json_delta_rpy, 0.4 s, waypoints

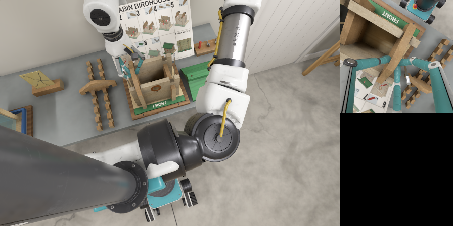R 405 -62 191, 0 -2 -100, 4 100 -2, 10, tips 0 -19 199, 5 5 197, -5 5 197. Base. Camera -38 -97 792, 35 -9 -93, -32 -95 -3

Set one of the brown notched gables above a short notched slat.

{"arm": {"position": {"x": 0.3, "y": 0.7, "z": 9.2}, "rotation": {"roll": 0.1, "pitch": -0.1, "yaw": 0.3}, "grip": 0.08, "thumb": {"thumb_x": 0.0, "thumb_y": -3.1, "thumb_z": -0.2}, "index": {"index_x": 1.6, "index_y": 0.6, "index_z": 0.2}, "middle": {"middle_x": -1.6, "middle_y": 0.6, "middle_z": 0.2}}, "base": {"forward": 0.0, "left": 0.1, "turn_left": 0.0}}
